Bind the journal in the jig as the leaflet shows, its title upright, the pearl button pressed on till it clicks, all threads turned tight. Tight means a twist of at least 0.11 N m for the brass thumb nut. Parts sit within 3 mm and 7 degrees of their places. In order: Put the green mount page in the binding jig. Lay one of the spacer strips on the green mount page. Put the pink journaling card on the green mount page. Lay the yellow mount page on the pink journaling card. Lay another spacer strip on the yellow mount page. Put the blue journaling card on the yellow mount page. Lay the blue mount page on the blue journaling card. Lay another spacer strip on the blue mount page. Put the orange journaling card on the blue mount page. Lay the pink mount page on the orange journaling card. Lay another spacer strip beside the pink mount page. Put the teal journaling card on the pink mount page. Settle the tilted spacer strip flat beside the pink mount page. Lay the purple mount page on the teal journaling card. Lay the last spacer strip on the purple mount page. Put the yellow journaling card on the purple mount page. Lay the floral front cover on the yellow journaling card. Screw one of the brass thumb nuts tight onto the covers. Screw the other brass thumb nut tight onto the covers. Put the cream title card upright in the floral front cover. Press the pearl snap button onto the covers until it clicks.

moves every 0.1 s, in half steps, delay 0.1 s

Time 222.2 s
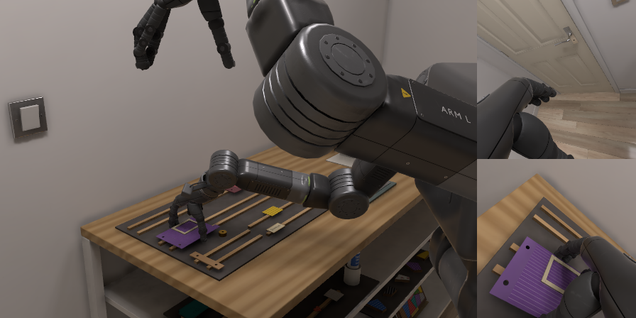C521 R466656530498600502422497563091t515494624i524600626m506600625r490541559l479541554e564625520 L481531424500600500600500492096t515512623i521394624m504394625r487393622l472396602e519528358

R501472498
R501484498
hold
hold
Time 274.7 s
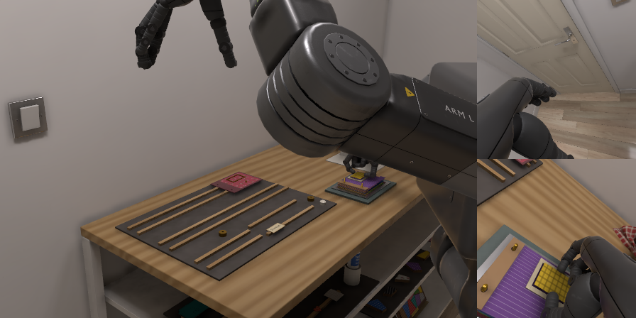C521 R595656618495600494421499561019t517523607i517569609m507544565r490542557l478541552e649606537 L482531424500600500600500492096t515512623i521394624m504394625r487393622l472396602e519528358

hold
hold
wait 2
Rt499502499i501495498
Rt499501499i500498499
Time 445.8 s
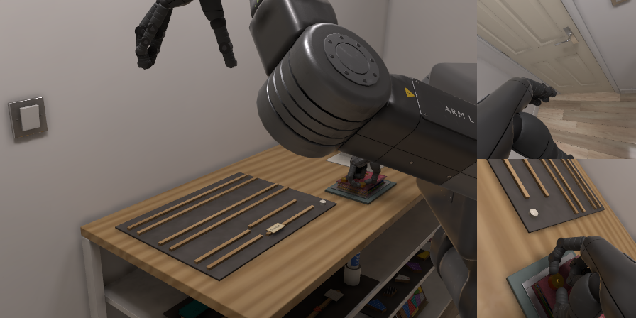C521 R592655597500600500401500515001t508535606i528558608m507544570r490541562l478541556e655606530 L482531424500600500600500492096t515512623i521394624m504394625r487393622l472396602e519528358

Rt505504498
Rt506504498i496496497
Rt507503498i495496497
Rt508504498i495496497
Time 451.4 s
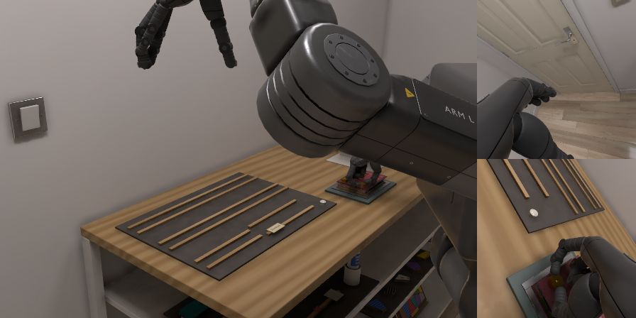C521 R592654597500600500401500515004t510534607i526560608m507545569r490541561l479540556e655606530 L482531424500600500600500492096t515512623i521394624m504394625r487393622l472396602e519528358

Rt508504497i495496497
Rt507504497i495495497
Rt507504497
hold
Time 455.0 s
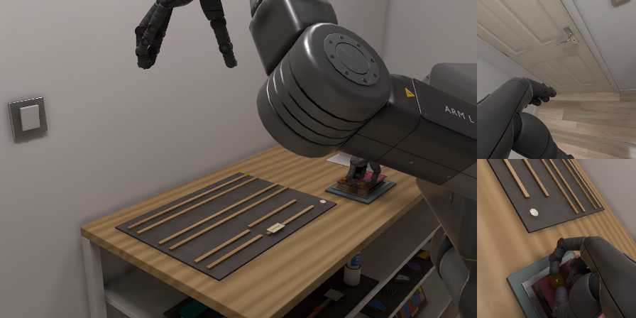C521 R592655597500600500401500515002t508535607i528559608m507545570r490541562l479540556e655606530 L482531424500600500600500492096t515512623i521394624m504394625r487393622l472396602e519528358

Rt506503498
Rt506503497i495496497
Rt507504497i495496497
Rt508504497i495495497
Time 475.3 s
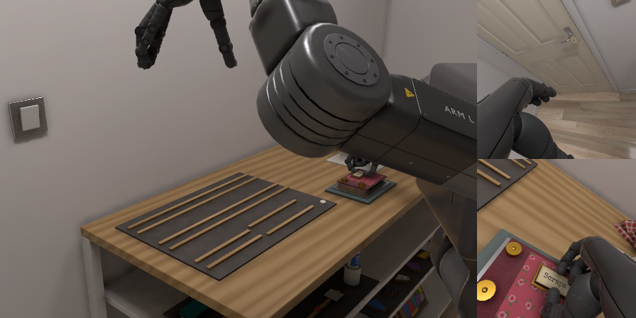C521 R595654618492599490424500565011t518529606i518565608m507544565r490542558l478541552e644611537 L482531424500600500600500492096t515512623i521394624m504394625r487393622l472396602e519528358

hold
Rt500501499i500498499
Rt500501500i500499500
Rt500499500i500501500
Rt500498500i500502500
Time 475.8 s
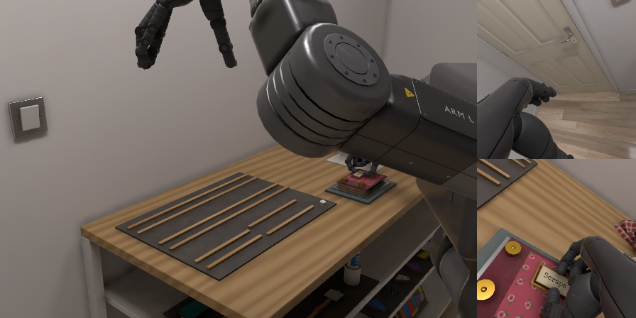C521 R595654618492599490424500565011t518529607i518565608m507544565r490542558l478541552e644611537 L482531424500600500600500492096t515512623i521394624m504394625r487393622l472396602e519528358

Rt500497500i500503500
Rt499495500i499505500m500500502r500500502l500500502
Rm500499505r500499504
Rm500500506l500498505
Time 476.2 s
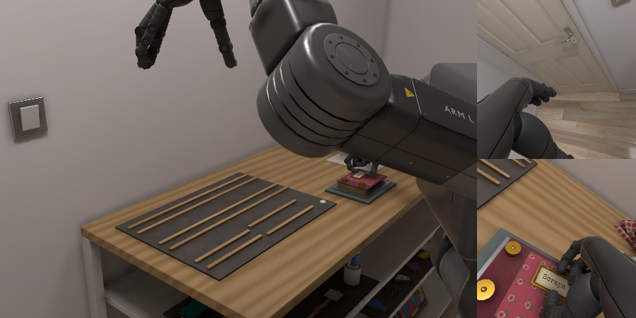C521 R595654618492599490424500565018t517524606i517570608m507544567r490541560l478541553e644611537 L482531424500600500600500492096t515512623i521394624m504394625r487393622l472396602e519528358

Rm500500506r500500504
Rl500500503
R498490499m500500503r500500502l501500502
R498478499r500500502
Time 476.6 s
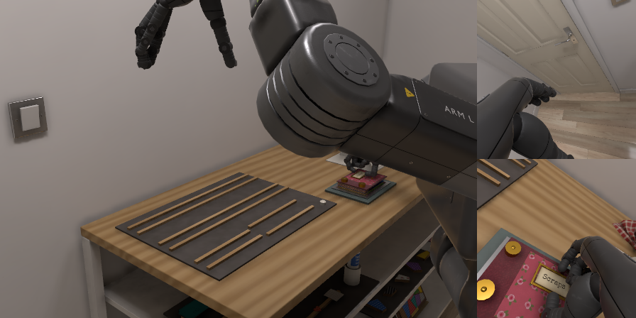C521 R595654618492599490424500565019t517523606i517570608m507544573r490541564l478540558e644611537 L482531424500600500600500492096t515512623i521394624m504394625r487393622l472396602e519528358

R498466499
R497464497r500499501l500500501
R497470497r500499501
R498484499
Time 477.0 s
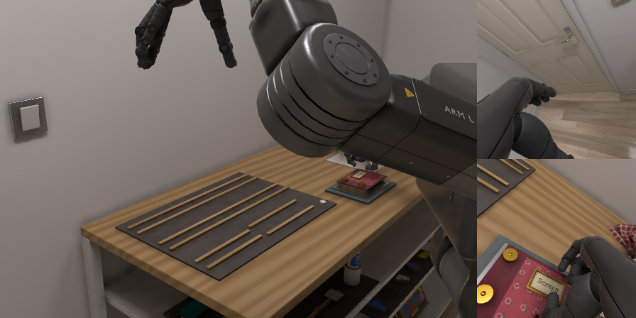C521 R595648618492599490424500565019t517523606i517570608m507544574r490540565l479539559e645609538 L482531424500600500600500492096t515512623i521394624m504394625r487393622l472396602e519528358

R498494499
hold
hold
R506504508505500497500t501505500i501495500
R515512519511500494500
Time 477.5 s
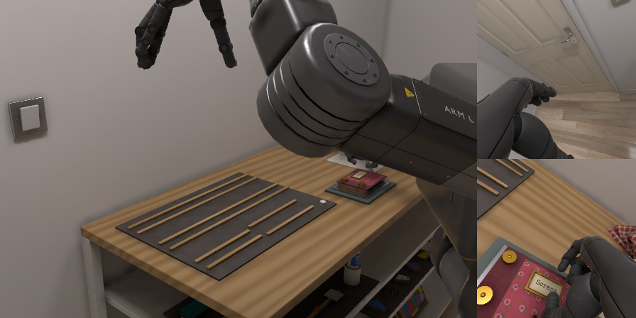C521 R595648619492599491424500565018t517524607i517569608m507544574r491540566l479539559e645609538 L482531424500600500600500492096t515512623i521394624m504394625r487393622l472396602e519528358

R523520525515500489500i500495500
R523522525515500486500t500502500i500495500
R515524519
R505522507t500502500
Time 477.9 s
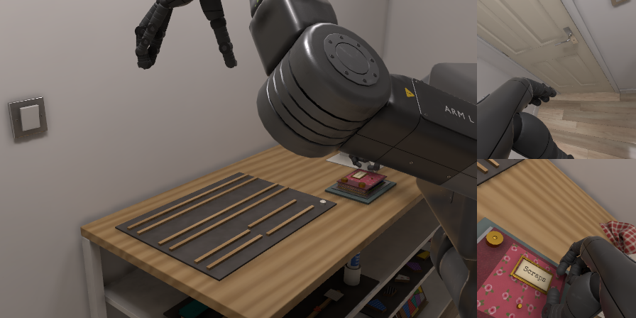C521 R600653625500600499424500565010t517528607i518563608m507544574r491540566l479539559e645609538 L482531424500600500600500492096t515512623i521394624m504394625r487393622l472396602e519528358

R495514496t500503500
R492504491
R489496488t500501499i500497499m500500499r500500499
R489496485t500501498i501496498m500500497r500500497l500500497
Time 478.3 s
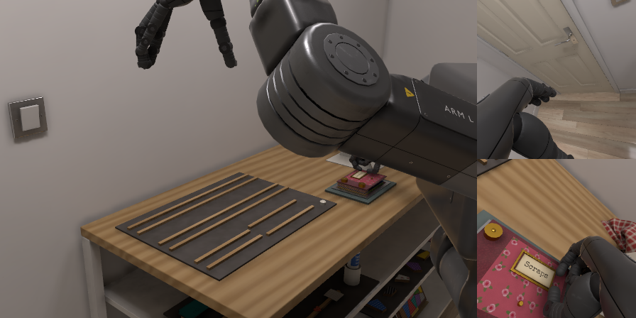C521 R600654624500600500424500566007t517531606i518563608m507544574r491540565l479539559e645610537 L482531424500600500600500492096t515512623i521394624m504394625r487393622l472396602e519528358

R485498481500498500500t500502499i501495498l501500497
R482498479m500500497r500500497
R480494477m500500497r500500497l501501498
R480486474t500500501i500499499m499500502r500500502l500500502
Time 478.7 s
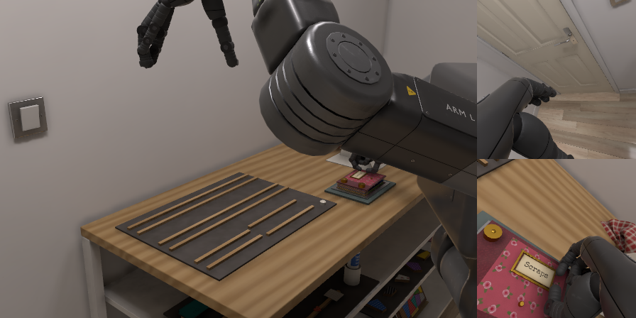C521 R599654623500600501425499566005t517533605i518562608m507544570r491540562l479540556e645610536 L483531424500600500600500492096t515512623i521394624m504394625r487393622l472396602e519528358

R475476468t500499501i500499499m499500504r499501504l500499504
R471468464m500500502
R471474467m500500502r500500502
R476486473i500497500
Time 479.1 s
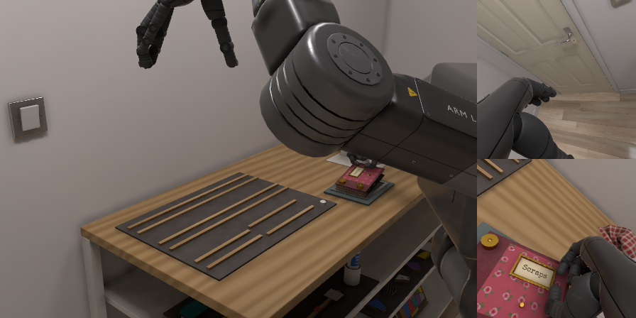C521 R596647619499600501425499566006t517533605i518564608m506543573r490540566l479539560e647610535 L482531424500600500600500492096t515512623i521394624m504394625r487393622l472396602e519528358

R482498479i500496500
hold
hold
Ri501496499
Rt501499501
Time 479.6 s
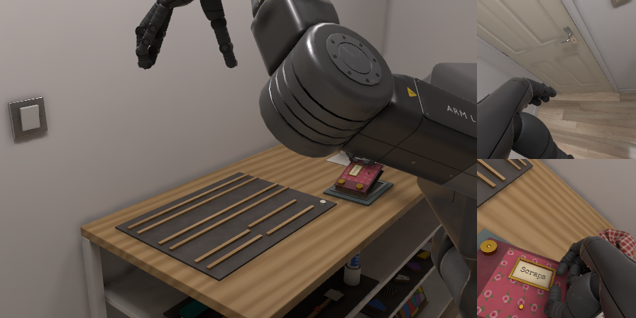C521 R595646619499600501425499566006t517532606i518563608m506543574r490540566l479539560e647610535 L482531424500600500600500492096t515512623i521394624m504394625r487393622l472396602e519528358

Ri501495499
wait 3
Ri501495499
R491510486t501500501
R492512488t501500502
R494512489i501494499
R494514492
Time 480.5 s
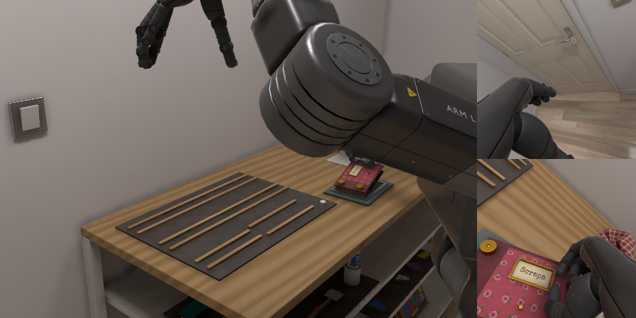C521 R595646619499600501424499566006t517532606i518563608m506543574r490540566l479539560e647610535 L482531424500600500600500492096t515512623i521394624m504394625r487393622l472396602e519528358

R494516492
R494516492
R495516490
R497516492i501494497
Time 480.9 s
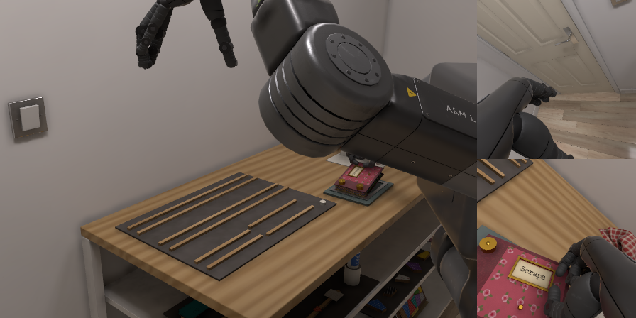C521 R596648620500600501424499565006t517532607i518562609m506543574r490540566l479539560e647610535 L482531424500600500600500492096t515512623i521394624m504394625r487393622l472396602e519528358

R495516490
R494514492t501500500
hold
hold
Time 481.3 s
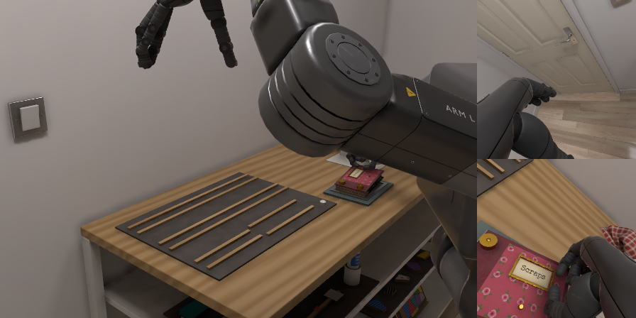C521 R596650621500600501424499565006t518532607i518562609m506543574r490540566l479539560e646610536 L482531424500600500600500492096t515512623i521394624m504394625r487393622l472396602e519528358

Ri501495497
Ri501495496
Rt500500499
hold
hold
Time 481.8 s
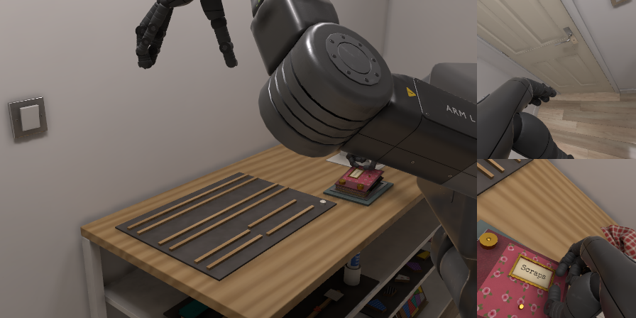C521 R596650621500600501424499565006t518532606i518562608m506543574r490540566l479539560e646610536 L482531424500600500600500492096t515512623i521394624m504394625r487393622l472396602e519528358

Rt500500501i501494497
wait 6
R495506490
R497510492
R497512492
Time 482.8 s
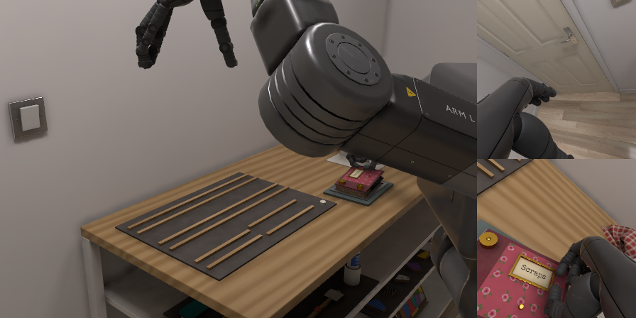C521 R596651621500600500424499565005t518533606i518562608m506543574r490540566l479539560e646610536 L482531424500600500600500492096t515512623i521394624m504394625r487393622l472396602e519528358

R498512493
R497512495
R497512495
R497510495
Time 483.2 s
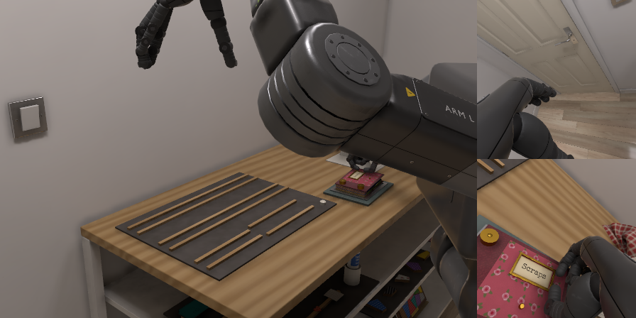C521 R597653622500600500424500565005t518533606i518562608m506543574r490540566l479539560e645611536 L482531424500600500600500492096t515512623i521394624m504394625r487393622l472396602e519528358

R497508495
R495506493
R495504493i501494498
hold
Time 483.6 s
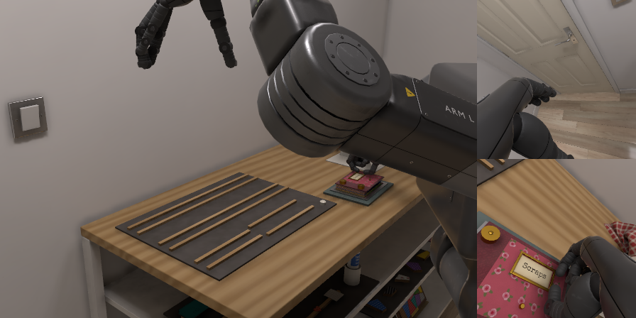C521 R597655622500600500424500565005t518533606i518561608m506543574r490540566l479539560e645611536 L482531424500600500600500492096t515512623i521394624m504394625r487393622l472396602e519528358

R497502492
Rt500499500
hold
Ri501495497
hold
hold
Ri501496498
hold
Ri501497498
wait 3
Rt501500500i501497498
hold
R497500495
R500500497
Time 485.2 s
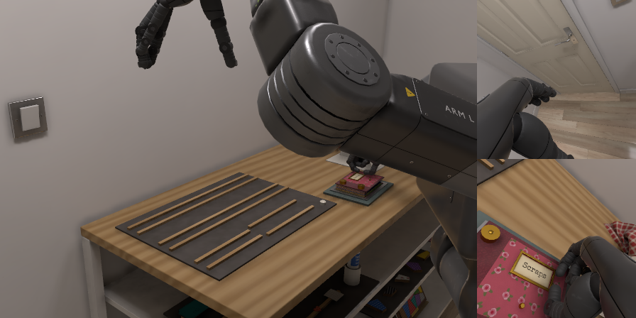C521 R597655622500600500424500565005t518533605i518561607m506543574r490540566l479539560e645611536 L482531424500600500600500492096t515512623i521394624m504394625r487393622l472396602e519528358

R502498501t500499500i500497499
R503494503
R503488505t499500501i499500501
R502478504i499502501
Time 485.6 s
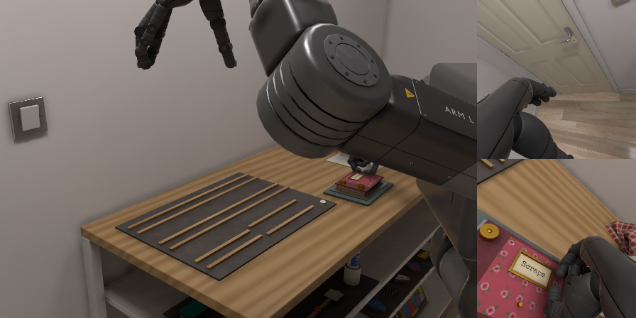C521 R598654623500600500424500565004t518532605i518559607m506543574r490540566l479539560e645610537 L482531424500600500600500492096t515512623i521394624m504394625r487393622l472396602e519528358

R500466500i500503501
R495452493
R492450491
R492468493
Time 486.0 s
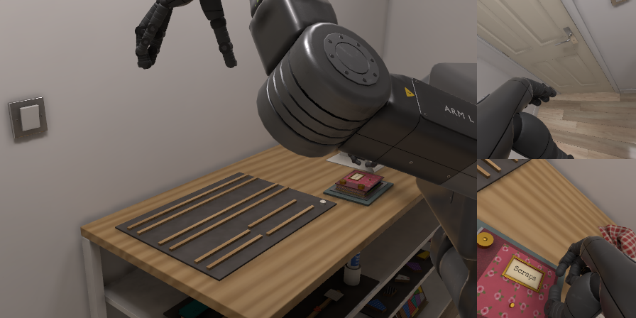C521 R597645622500600500424499565005t517532606i518562608m506543574r490540566l479539560e647608537 L482531424500600500600500492096t515512623i521394624m504394625r487393622l472396602e519528358

hold
hold
hold
hold
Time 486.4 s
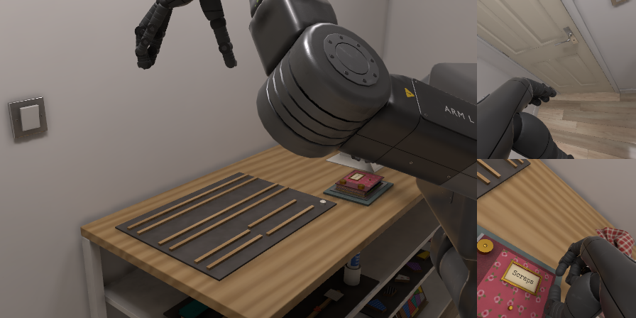C521 R597645622500600500424500565005t517533606i518562608m506543574r490540566l479539560e647608538 L482531424500600500600500492096t515512623i521394624m504394625r487393622l472396602e519528358

R498508487500498500500t500498500i499501500
R497520476500494500500
R498530466500492500500
R495532466501490498500
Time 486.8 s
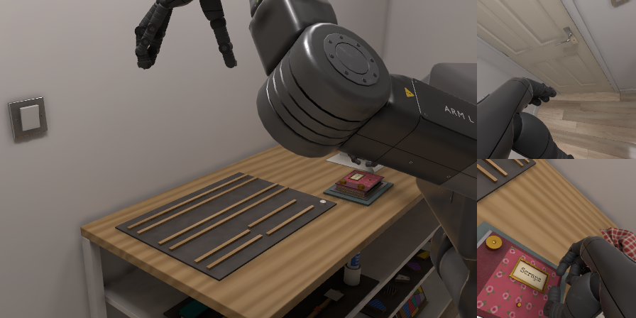C521 R597649618500600500422500562008t517531606i518563608m506543574r490540566l479539560e648610535 L482531424500600500600500492096t515512623i521394624m504394625r487393622l472396602e519528358

R497530476
R498524490
R498512496
R498502499
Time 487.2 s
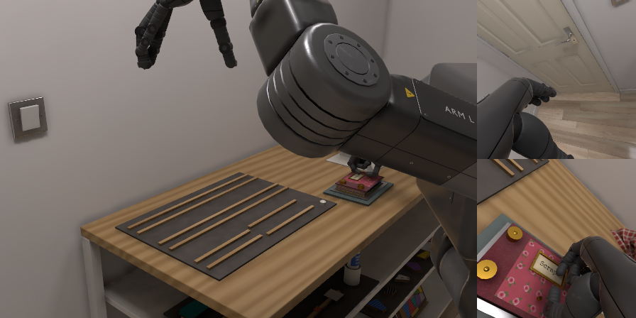C521 R597654615500600500420500560008t517531606i518563608m506543574r490540566l479539560e648612532 L482531424500600500600500492096t515512623i521394624m504394625r487393622l472396602e519528358

R498498499
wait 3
R498500499
hold
hold
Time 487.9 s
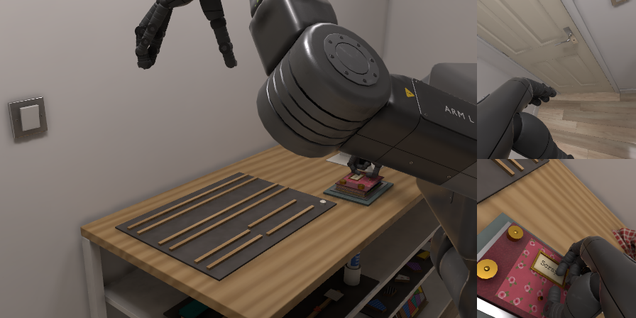C521 R597655615500600500420500560008t517531606i518563608m506543574r490540566l479539560e648612532 L482531424500600500600500492096t515512623i521394624m504394625r487393622l472396602e519528358

R498500499
hold
hold
R498500499
hold
Ri500501501
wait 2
R497500500
Ri499502501
R499498502
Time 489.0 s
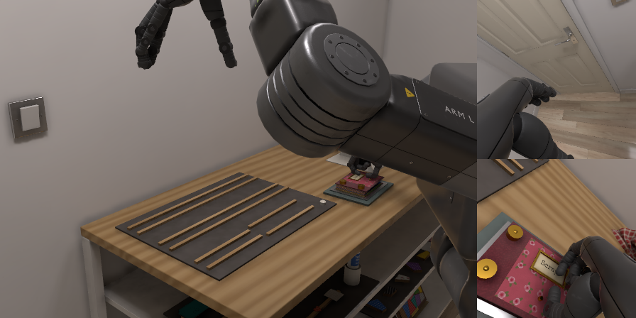C521 R597655616500600500420500560007t517531606i518562607m506543574r490540566l479539560e647612532 L482531424500600500600500492096t515512623i521394624m504394625r487393622l472396602e519528358

hold
hold
R498500499
hold
hold
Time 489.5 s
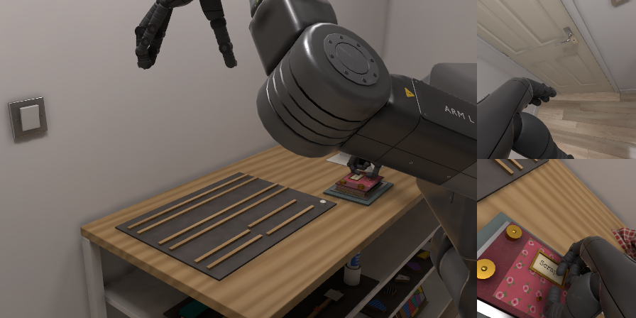C521 R597655616500600500420500560008t517531606i518563608m506543574r490540566l479539560e647612532 L482531424500600500600500492096t515512623i521394624m504394625r487393622l472396602e519528358

hold
Ri499501501
Ri499501502
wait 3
R498494499
R498486499
R498466499i500501500
R498448499i500499499
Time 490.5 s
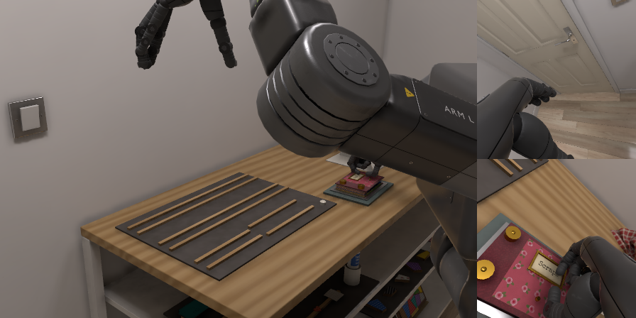C521 R597652616500600500420500560008t517531606i517564609m506543574r490540566l479539560e648611533 L482531424500600500600500492096t515512623i521394624m504394625r487393622l472396602e519528358

R497460497
R497482497i500499499
hold
R498498499
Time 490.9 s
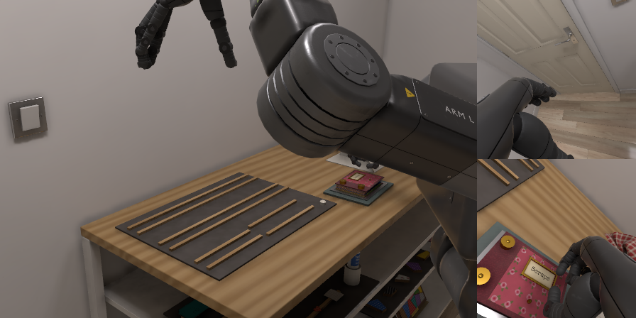C521 R597647616500600500420500560008t517531606i518563608m506543574r490540566l479539560e649609534 L482531424500600500600500492096t515512623i521394624m504394625r487393622l472396602e519528358

R497498497t500497501i500503500
R489496488t500497500
R474494475t500498500
R454492455500502500500
R436488439
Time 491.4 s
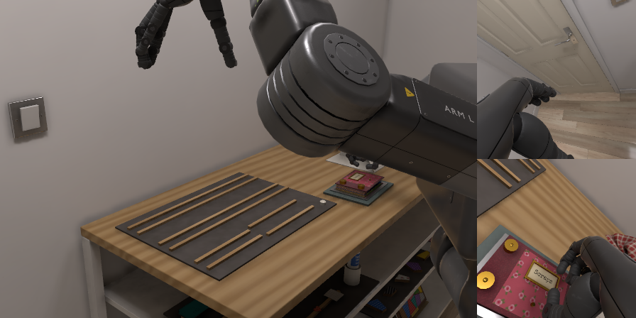C521 R594647613500600500420500560012t517528606i518566608m506543574r490540566l479539560e649611532 L482531424500600500600500492096t515512623i521394624m504394625r487393622l472396602e519528358

R424490428500502500500
R420496425499502502500
R421504423499502502500
R426512427500502500500
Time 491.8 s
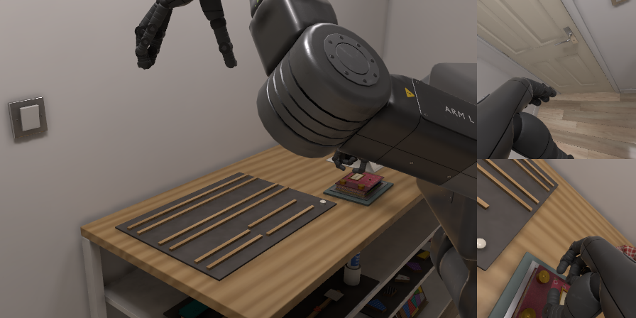C521 R578646598500600500421500561012t517528606i518566608m506543574r490540566l479539560e647616527 L482531424500600500600500492096t515512623i521394624m504394625r487393622l472396602e519528358

R429526432500502500500
R436538439499502502500
R453534454499502502500
R470522471
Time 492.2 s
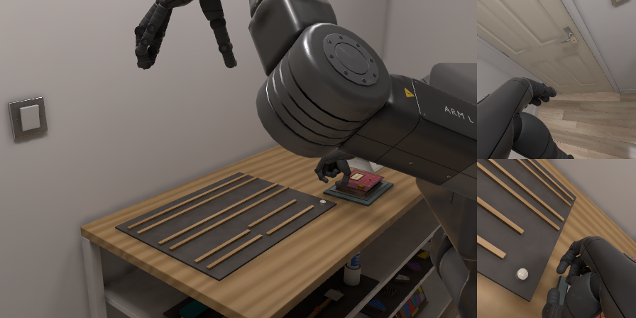C521 R565652584499600500422500563012t517528606i518566608m506543574r490540566l479539560e643622522 L482531424500600500600500492096t515512623i521394624m504394625r487393622l472396602e519528358

R486510485
hold
hold
R498498499
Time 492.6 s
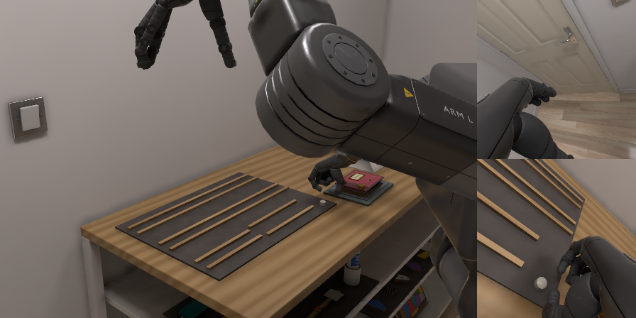C521 R562654582499600500422500563012t517528606i518566608m506543574r490540566l479539560e642623521 L482531424500600500600500492096t515512623i521394624m504394625r487393622l472396602e519528359

R497500497
R494506495
R494516492501502498500
R494524492
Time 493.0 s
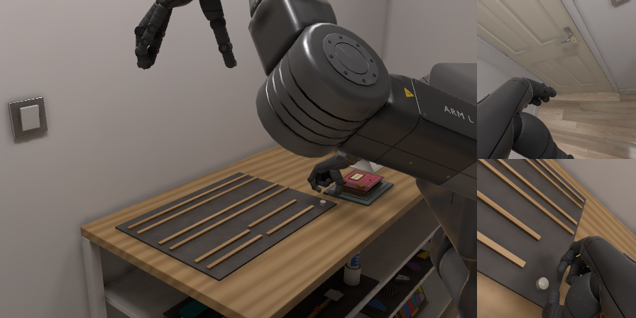C521 R561656581500600500423500563012t517528606i518566608m506543574r490540566l479539560e641623520 L482531424500600500600500492096t515512623i521394624m504394625r487393622l472396602e519528358

R495526493
R497524495
R497518497
R498510499
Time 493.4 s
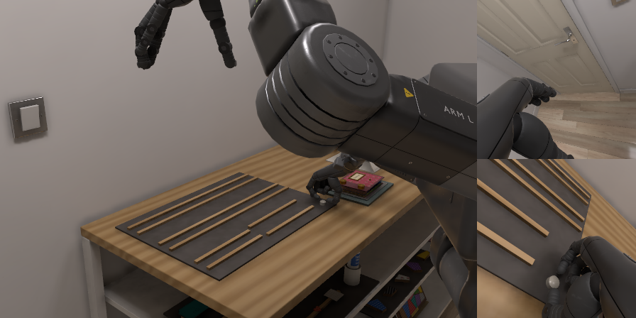C521 R561661580500600500423500564012t517528606i518566608m506543574r490540566l479539560e640625518 L482531424500600500600500492096t515512623i521394624m504394625r487393622l472396602e519528358

hold
hold
Rt500503500i500497500
Rt500505500i500495500
Ri500495500
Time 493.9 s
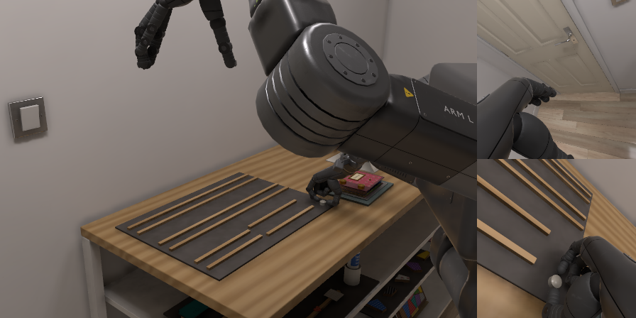C521 R561662580500600500423500564008t517530606i518564608m506543574r490540566l479539560e640625518 L482531424500600500600500492096t515512623i521394624m504394625r487393622l472396602e519528358

Ri501495500
Rt500497500i500499499
Rt500499499i500497498m500500499r500500499l500500499
Rt501503498i501496497m500500497r500500497l500500497
